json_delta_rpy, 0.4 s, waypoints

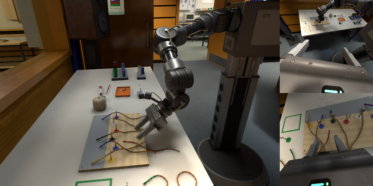R 519 -670 56, 16 -72 -67, -97 -23 0, 50. L 539 59 457, -21 -82 -53, -96 28 -7, 110. Camera 1092 -618 492, -91 -7 -42, -6 100 -2

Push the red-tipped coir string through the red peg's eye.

{"right": {"position": {"x": 0.8, "y": -3.5, "z": -5.1}, "rotation": {"roll": -0.5, "pitch": 0.0, "yaw": -2.0}, "grip": 0.16}, "left": {"position": {"x": 0.3, "y": 0.3, "z": -0.5}}}
